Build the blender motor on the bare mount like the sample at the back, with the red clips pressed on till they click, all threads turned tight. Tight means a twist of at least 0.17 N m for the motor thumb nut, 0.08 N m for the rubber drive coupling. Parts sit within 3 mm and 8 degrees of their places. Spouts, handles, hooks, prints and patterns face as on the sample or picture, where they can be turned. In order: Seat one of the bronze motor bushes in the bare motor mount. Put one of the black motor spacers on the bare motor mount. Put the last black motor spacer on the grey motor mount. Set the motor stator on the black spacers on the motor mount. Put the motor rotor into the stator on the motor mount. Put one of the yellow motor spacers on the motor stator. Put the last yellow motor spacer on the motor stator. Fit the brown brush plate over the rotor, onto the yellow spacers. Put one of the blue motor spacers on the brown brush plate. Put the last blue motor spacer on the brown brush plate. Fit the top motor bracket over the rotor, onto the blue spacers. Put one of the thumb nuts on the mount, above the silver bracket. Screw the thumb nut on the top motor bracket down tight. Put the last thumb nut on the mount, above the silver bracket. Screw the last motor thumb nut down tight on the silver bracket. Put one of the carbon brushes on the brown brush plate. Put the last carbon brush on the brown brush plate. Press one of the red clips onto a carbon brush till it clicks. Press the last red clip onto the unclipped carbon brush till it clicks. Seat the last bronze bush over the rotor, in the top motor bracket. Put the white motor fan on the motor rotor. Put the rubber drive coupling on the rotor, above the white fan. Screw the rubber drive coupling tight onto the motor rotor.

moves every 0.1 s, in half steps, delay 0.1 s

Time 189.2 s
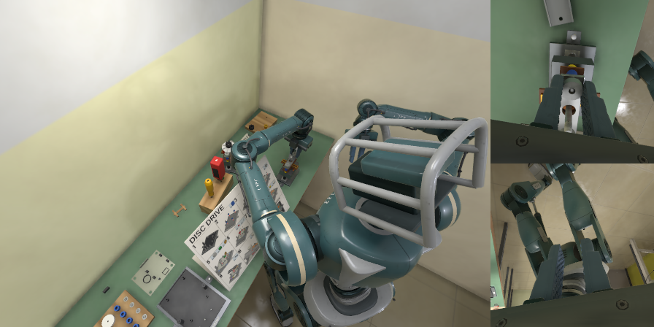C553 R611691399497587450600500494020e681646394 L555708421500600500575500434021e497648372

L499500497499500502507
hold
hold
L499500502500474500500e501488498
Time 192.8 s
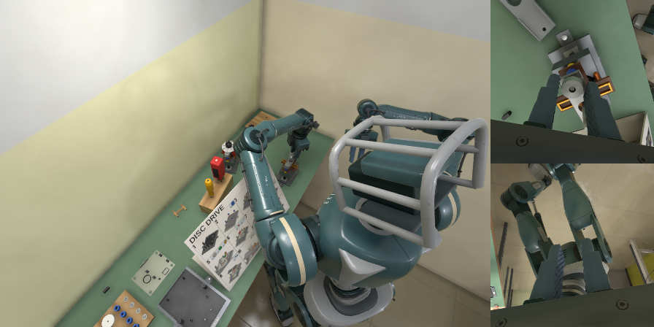C553 R611691399497587450600500494020e681646394 L555708421500600499530499405028e503632371

hold
hold
hold
L500500500500508500500
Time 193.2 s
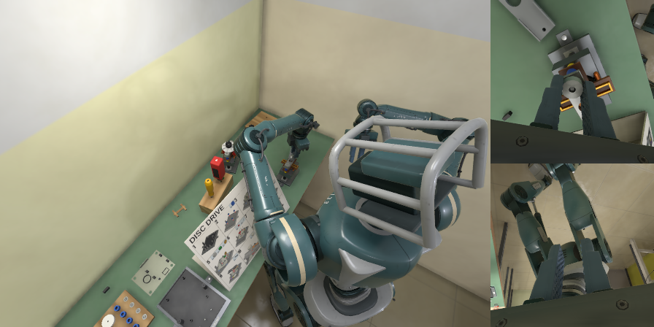C553 R611691399497587450600500494020e681646394 L555708421500600499529499404021e503632371

L500500500500544500500
L500502500500586500500
L500502500500604500500
L500502500500608500500
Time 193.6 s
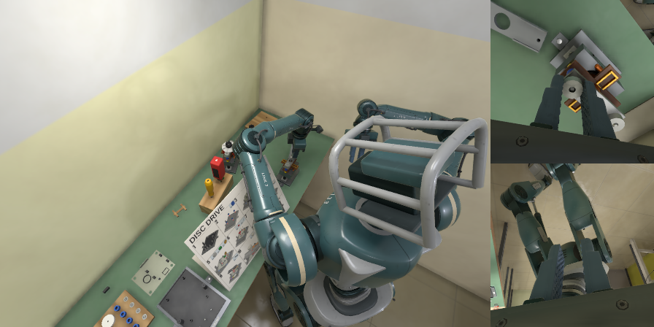C553 R611691399497587450600500494020e681646394 L555708421500600499477499403021e501634371

L500502500500610500500
L500502500500608500500
L500502500500608500500
L500502500500608500500
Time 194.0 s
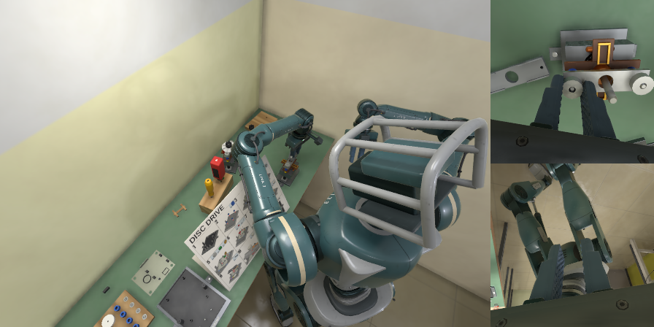C553 R611691399497587450600500494020e681646394 L555708421500600500413500451021e500638372

L500502500500610500500
L500502500500610500500
L500502500500608500500
L500502500499608502500
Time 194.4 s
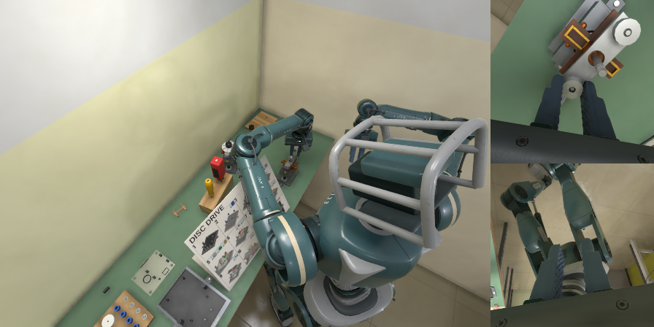C553 R611691399497587450600500494020e681646394 L555708421500600500405500530021e499641372

L500502500499610502500
L498500499500610500500e497504501
L498500499500608500500
L498500499500608500500
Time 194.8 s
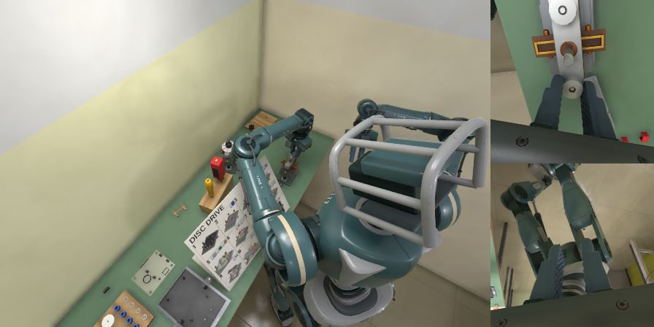C553 R611691399497587450600500494020e681645394 L555708421500600499457500590021e499642372

L500500500500608500500
L500500500500610500500
L500500500500610500500
L498500499500608500500
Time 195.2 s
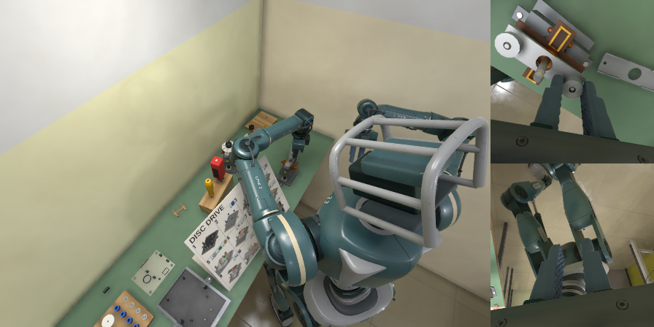C553 R611691399497587450600500494020e681645394 L555708421500600500536500593021e498644372

L498500499500608500500
L500500500499608502500
L500500500499610502500
L500500500500610500500
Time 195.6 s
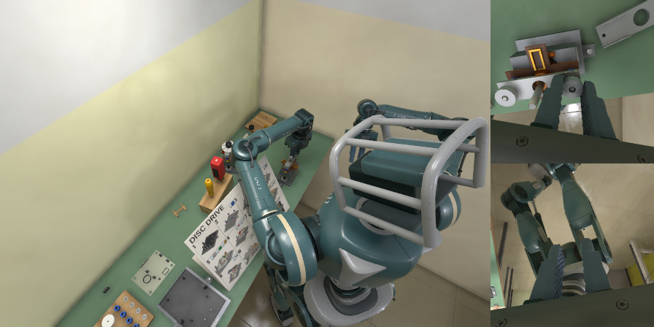C553 R611691399497587450600500494020e681645394 L555708421500600500593500537021e498646372

L500500500500608500500
L500500500500608500500
L500500500500608500500
L500500500500602500500
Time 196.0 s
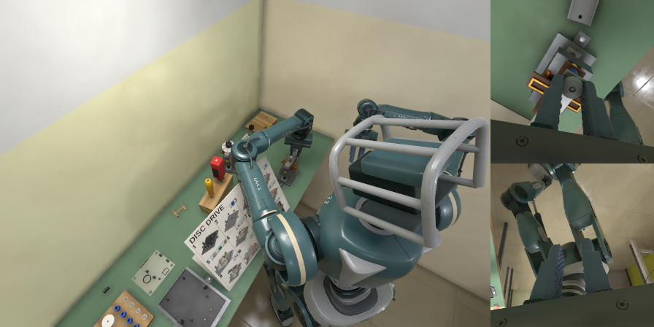C553 R611691399497587450600500494020e681645394 L555708421500600500591500458021e497648372

L500500500500564500500
hold
L500500500500504500500
hold
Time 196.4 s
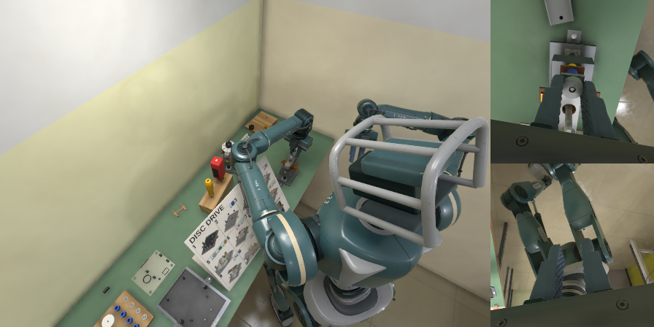C553 R611691399497587450600500494020e681645394 L555708421500600500575500434021e497648372

hold
L500500500500500500510
L500500500500500500508
hold
hold
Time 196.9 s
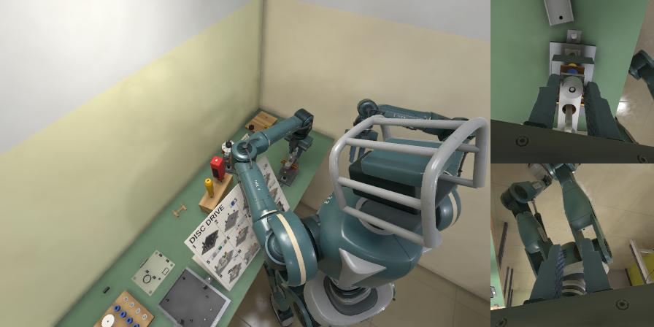C553 R611691399497587450600500494020e681645394 L555708421500600500575500434028e497648372

L500500500500492500500
L500500500500454500500e501488498
L500502500500414500500
L500500500500396500500
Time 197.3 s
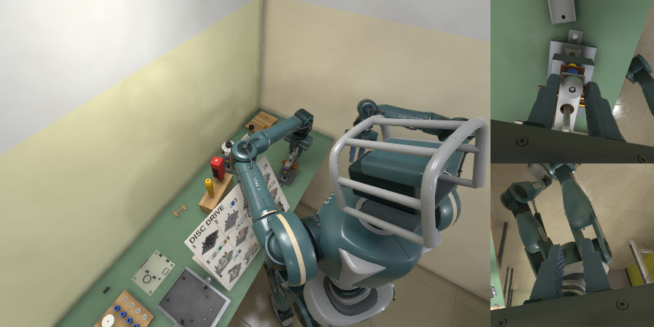C553 R611692399497587450600500494020e681646394 L555708421500600500589500454029e498647372

L500500500500392500500
L500500500500392500500
L500500500500390500500
L500500500500392500500
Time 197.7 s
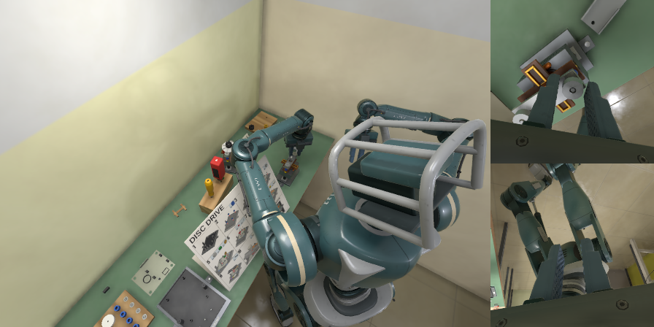C553 R611691399497587450600500494020e681646394 L555708421500600500595500532029e498646372

L500500500500392500500
L500500500500392500500
L500500500500392500500
L500500500500392500500
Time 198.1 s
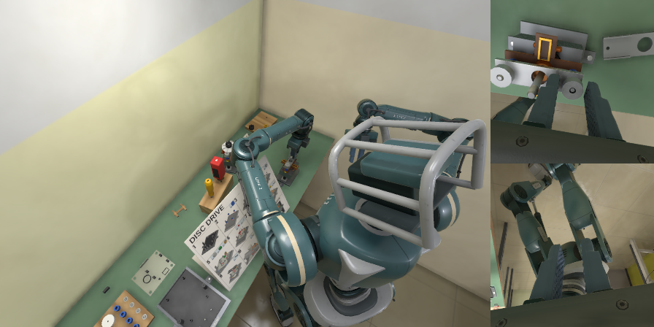C553 R611691399497587450600500494020e681646394 L555708421499600499541501591029e498644372

L500500500502390501500
L500500500502390501500
L500500500501392498500
L500500500501392498500
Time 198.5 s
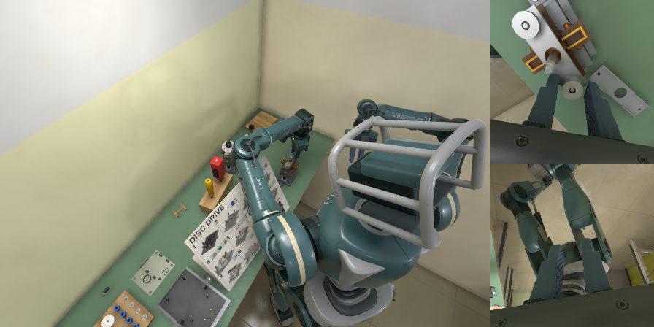C553 R611691399497587450600500494020e681646394 L555708421499600499461500592029e499643372

L500500500500392500500e503484499
L500498500500392500500
L500500500500392500500
L500502500500392500500
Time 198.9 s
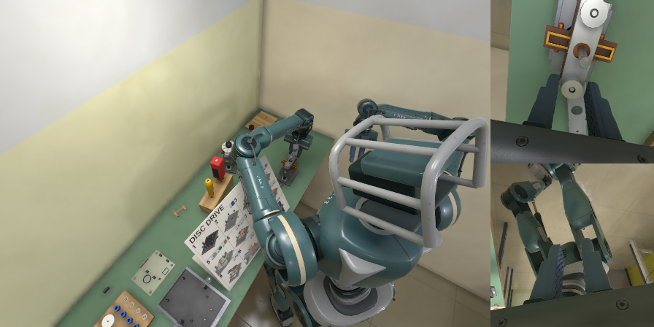C553 R611691399497587450600500494020e681645394 L555708421500600499406500535029e499640372

L500500500500392500500
L500498500500390500500
L500498500500390500500
L500500500500392500500e506480497
